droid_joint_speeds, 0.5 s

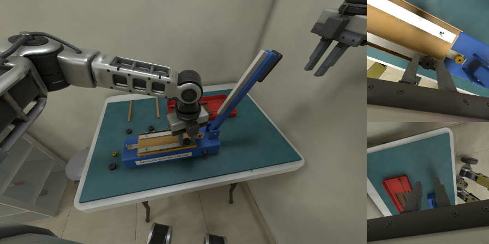R joints 120 38 -112 67 -68 96 -84, 532 -284 323, 0 0 -100, -94 -34 0, 24. L joints 92 23 -103 104 88 -78 113, 395 44 111, 0 0 -100, 52 -85 0, 33. Torso joints 364. Base. Head 9 47. Camera 119 13 497, 67 11 -73, 16 -99 0

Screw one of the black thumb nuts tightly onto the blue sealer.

[0.00, 0.00, 0.00, 0.00, 0.00, 0.00, 0.00, 0.78, 0.00, 0.00, 0.00, 0.00, 0.00, 0.00, 0.01, 1.00, 0.000, 0.000, 0.000, 0.000, 0.00, 0.00]
